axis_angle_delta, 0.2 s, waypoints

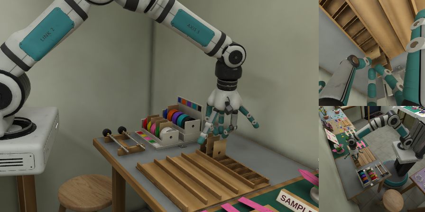R 678 59 101, 3 11 -99, -34 94 9, 13, tips 0 -15 147, 110 -36 131, 9 12 147, -8 12 147, -112 -37 129. Base. Camera 300 -808 448, 19 94 -28, 98 -18 4

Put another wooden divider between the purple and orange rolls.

position: 0.1 0.0 -2.1; thumb: 0.0 0.0 0.0; index: 0.3 -0.1 -0.3; middle: 0.0 0.0 0.0; ring: 0.0 0.0 0.0; little: 0.0 0.0 0.0
base: 0.0 0.0 0.0
